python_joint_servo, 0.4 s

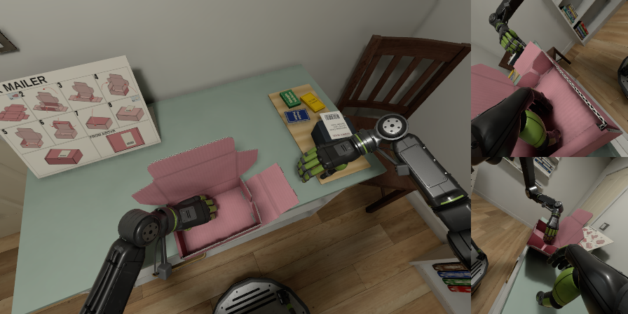R joints 27 47 -18 78 106 -88 -77, 447 -286 895, -2 34 -94, 11 93 34, 58, tips 15 9 124, 21 83 126, 4 83 125, -12 86 122, -27 85 109. L joints 32 27 -42 93 65 -68 -57, 467 70 818, 20 -2 -98, 0 100 -2, 42, tips 15 -19 124, 21 -74 125, 4 -76 125, -13 -77 122, -28 -78 110. Torso joints 451. Base. Camera 287 24 1471, 46 -17 -87, -35 -94 0
right.servo_j([0.480, 0.827, -0.307, 1.360, 1.856, -1.536, -1.352])
right.gripper.move(0.058)
right.move_thumb(0.015, 0.009, 0.124)
right.move_index(0.021, 0.083, 0.126)
right.move_middle(0.004, 0.083, 0.125)
right.move_ring(-0.012, 0.086, 0.122)
right.move_little(-0.027, 0.085, 0.109)
left.servo_j([0.559, 0.475, -0.729, 1.627, 1.133, -1.190, -1.001])
left.gripper.move(0.042)
left.move_thumb(0.015, -0.019, 0.124)
left.move_index(0.021, -0.074, 0.125)
left.move_middle(0.004, -0.076, 0.125)
left.move_ring(-0.013, -0.077, 0.122)
left.move_little(-0.028, -0.078, 0.110)
torso.move(0.451)
base.move(0.000, 0.000, 0.000)

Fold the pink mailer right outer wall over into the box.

right.servo_j([0.445, 0.738, -0.323, 1.217, 1.828, -1.524, -1.590])
right.gripper.move(0.048)
right.move_thumb(0.015, 0.015, 0.124)
right.move_index(0.021, 0.079, 0.126)
right.move_middle(0.004, 0.078, 0.125)
right.move_ring(-0.012, 0.078, 0.122)
right.move_little(-0.027, 0.080, 0.109)
left.servo_j([0.558, 0.476, -0.729, 1.624, 1.135, -1.190, -1.005])
left.move_index(0.021, -0.075, 0.125)
left.move_little(-0.028, -0.079, 0.110)
